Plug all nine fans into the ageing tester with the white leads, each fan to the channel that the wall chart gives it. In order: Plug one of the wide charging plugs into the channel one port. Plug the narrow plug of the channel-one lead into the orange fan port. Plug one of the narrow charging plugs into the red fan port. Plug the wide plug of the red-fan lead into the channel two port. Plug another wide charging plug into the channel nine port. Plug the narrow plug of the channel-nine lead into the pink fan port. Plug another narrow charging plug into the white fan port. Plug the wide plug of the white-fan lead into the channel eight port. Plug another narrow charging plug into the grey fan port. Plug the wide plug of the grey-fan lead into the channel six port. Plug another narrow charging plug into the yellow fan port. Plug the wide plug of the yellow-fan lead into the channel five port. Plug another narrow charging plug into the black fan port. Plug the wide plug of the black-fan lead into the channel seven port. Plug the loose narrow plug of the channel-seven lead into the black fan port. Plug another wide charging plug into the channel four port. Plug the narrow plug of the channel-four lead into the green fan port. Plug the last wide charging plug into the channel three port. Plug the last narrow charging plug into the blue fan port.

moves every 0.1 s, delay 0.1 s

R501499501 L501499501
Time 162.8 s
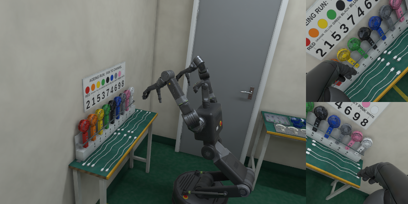C522 R573637697500600500414500551096t515488623i521606624m504606625r487607622l472604602e627627746 L511645613500600500586500449096t515512623i521394624m504394625r487393622l472396602e572654569

Lm500502500
Li498500500m500519499r500511501l500502501
Li496500500m500544485r500542494l502524507
Li495500500m501555462r502563467l506554496
Lm502540457r503550448l507561468
Li498500500m502517470l505538455
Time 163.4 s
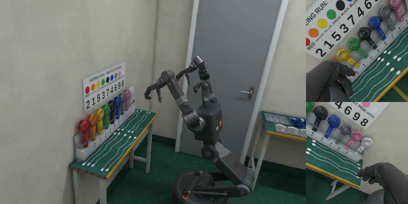C522 R573637697500600500414500551096t515488623i521606624m504606625r487607622l472604602e627627746 L511645613500600500586500449076t515512623i517395624m505448599r488450602l476438605e572654569

Lm501504488l501511465
Lm500501494l500500486
Lm500500495r500499495l501500495
Rm500498500 Ll501499497
Ri498500500m500481499r500489501l500498501 Lr500500498l501500499
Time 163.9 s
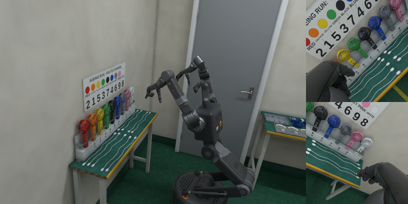C522 R573637697500600500414500551096t515488623i521606624m504606625r487607622l472604602e627627746 L511645613500600500586500449072t515512623i515394624m506456575r490460568l479462562e572654569

Ri496500500m500456485r500458494l502476507 Lr500500499l500499499
Ri495500500m502445462r502437467l506446496
Rm502460457r503450448l507439468
Ri498500500m502483470l505462455
Rm501496487l501489465
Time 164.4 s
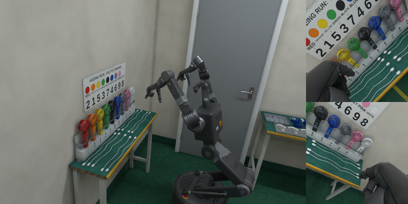C522 R573637697500600500414500551072t515488623i516604624m506545585r490540580l478541586e627627746 L511645613500600500586500449072t515512623i515394624m506456574r490460566l479461560e572654569

Rm500499494l500500486
Rm500500495r500501495l501500495
R502498500l501501497 L502497500
R503493500r500500498l501500499e502494498 L503492500e501495498
R504487499500500501500r500500499l500501499e503487497 L503486500500500501500e503488497
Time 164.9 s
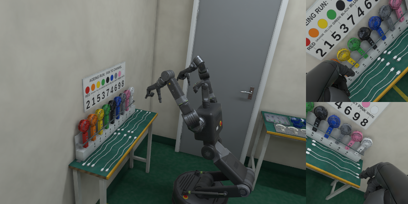C522 R574636697500600500414500551072t515488623i515605624m506544574r490540567l479538561e627627745 L511645613500600500586500449072t515512623i515394624m506456574r490460566l479461560e572654569

R504481499e503481498 L504480499e505480496
R503477500e502479497 L503476499e505476496
R502472501e501477495 L502472500e505472498
R501472501e501477494 L501472501e505471499
R500474501e501478495 L501473502e505472499
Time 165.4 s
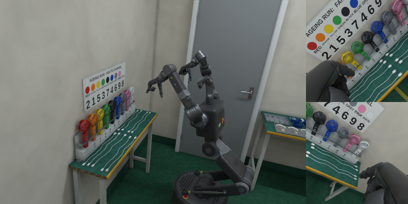C522 R575625696499600500414499551072t515488623i515606624m506544574r490540566l479539560e629618744 L513633612499600500586501449072t515512623i515394624m506456574r490460566l479461560e574643568

R500476501e501478496 L500475502e504474498
R500477501e501478497 L500476502e504475497
R500477502e501478498 L500477501e504475497
R500477502e501478497 L500476501e504474498
R500479502e501479498 L500478501e504476498
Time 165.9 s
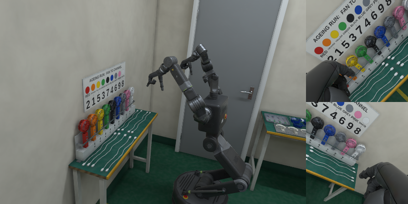C522 R575613696499600500414499551072t515488623i515606624m506544574r490540566l479539560e630607743 L513621612499600500586501449072t515512623i515394624m506456574r490460566l479461560e577629568

R500478502e501479497 L499478502e503476498
R500479502e501479498 L499479502e503477498
R499478502e500479497 L499478502e502476498
R499478502e500479497 L500477502e502476499
R499478502e500479497 L499477502e502476499
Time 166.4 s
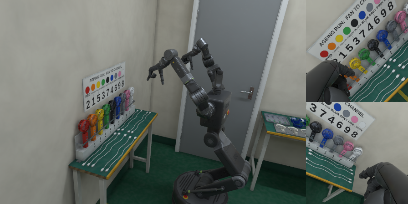C522 R575602696499600500414499551072t515488623i515606624m506544574r490540566l479539560e630596742 L512610612500600500586501449072t515512623i515394624m506456574r490460566l479461560e578616568

R499479502e500479497 L499478502e501477499
R499478502e500479497 L499478502e501477499
R499478502e500479497 L499478503e501477499
R499479502e499480498 L499479503e501478499
R499480503e499480498 L499479502e500478499
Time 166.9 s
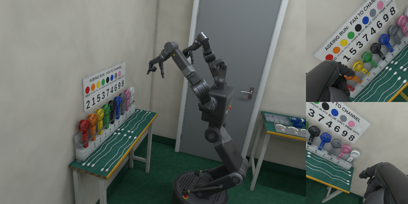C522 R574591697499600500414499551072t515488623i515606624m506544574r490540566l479539560e631586741 L512599613499600500586501449072t515512623i515394624m506456574r490460566l479461560e579604568

R499480503e499480499 L499480502e500479499
R499483503e498481500 L499482502e499481497
R499488502e498483502 L499487502e499486496
R499493502500500499500e499490501 L499493502500500499500e498492497
Re499497499
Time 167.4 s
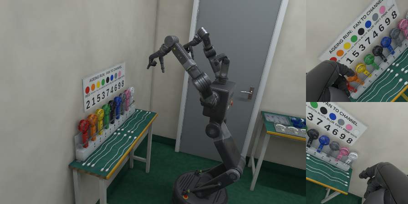C522 R574583697499600500414499551072t515488623i515606624m506544574r490540566l479539560e630576742 L511591613499600500586501449072t515512623i515394624m506456574r490460566l479461560e579594567

hold
R501499501
hold
hold
B501501500
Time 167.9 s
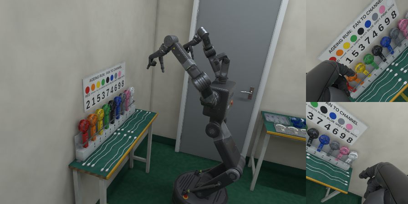C522 R574583697500600500414500551072t515488623i515606624m506544574r490540566l479539560e630575742 L511591613500600500586500449072t515512623i515394624m506456574r490460566l479461560e579593567

B504506503
B511515508
B518525513
B525534518
B530542522
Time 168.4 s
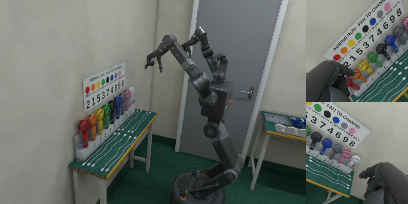C522 R566583692500600500413500549072t515488623i515606624m506544574r490540566l479539560e622575739 L506590606500600500587500451072t515512623i515394624m506456574r490460566l479461560e574593562

B533548524
R499499499500500500500 B536552525
B536552526
B536551527
B534548525
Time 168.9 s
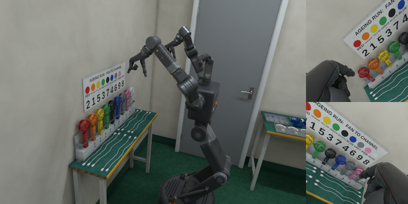C522 R532583669500600500408500540072t515488623i515606624m506544574r490540566l479539560e587575723 L480591578500600500592500460072t515512623i515394624m506456574r490460566l479461560e556593543

B530543522
B525536518
B519527514
R506498504 B513518509
B505507504
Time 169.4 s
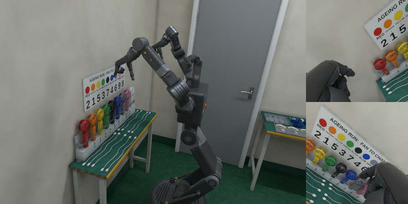C522 R509583650501600500406500533072t515488623i515606624m506544574r490540566l479539560e559575708 L465592556501600501594499467072t515512623i515394624m506456574r490460566l479461560e542593525

hold
hold
hold
hold
hold
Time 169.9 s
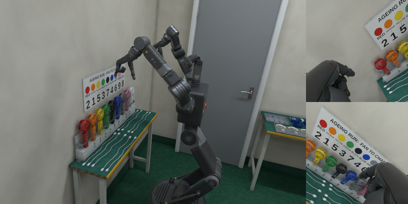C522 R511583651500600500406500533072t515488623i515606624m506544574r490540566l479539560e557575706 L466590557500600500594500467072t515512623i515394624m506456574r490460566l479461560e541593524

hold
hold
hold
hold
hold
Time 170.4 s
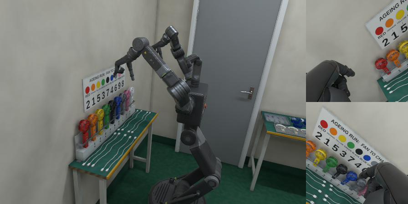C522 R510583650500600500406500533072t515488623i515606624m506544574r490540566l479539560e557575706 L465591556500600500594500467072t515512623i515394624m506456574r490460566l479461560e541593523

hold
R499500499
R498502499498500500500
R496504498496499499500
R495507496494498498500
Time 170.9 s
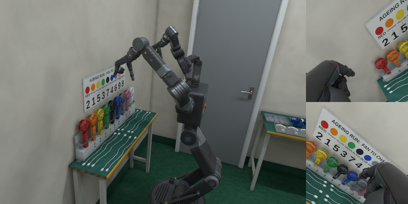C522 R509584649500600499406501533072t515488623i515606624m506544574r490540566l479539560e556575706 L465591555500600500594500467072t515512623i515394624m506456574r490460566l479461560e541593523

R493510493492498497500
R492513490489498497500
R491515486487498496500
R491516484484497495500
R491517482482497493500
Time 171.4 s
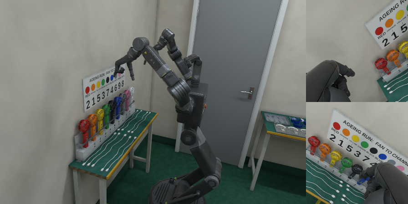C522 R506590643506598482405511529072t515488623i515606624m506544574r490540566l479539560e551580708 L465591556500600500594500467072t515512623i515394624m506456574r490460566l479461560e541593523

R492517480479498492500
R494517478477499490500
R496515477475500488500
R498513476473500485500
R499511476471501483500e475538510
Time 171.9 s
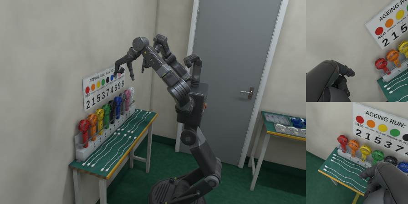C522 R503598630522581446408536517072t515488623i515606624m506544574r490540566l479539560e541591714 L465591556500600500594500467072t515512623i515394624m506456574r490460566l479461560e541593523

R501507478469502480500e475543510
R502503481467503477500
R502497485466503474500
R501493490466504471500
R500489496466504468500e485554509
